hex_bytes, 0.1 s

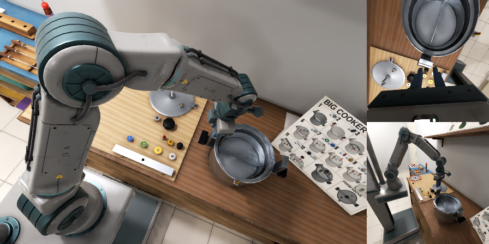R 179 611 292, 0 100 0, 3 0 -100, 26. Base. Camera 1626, 10 88 46, 99 -11 0

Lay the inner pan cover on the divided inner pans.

6FA78883F7F37FA724C48800800800
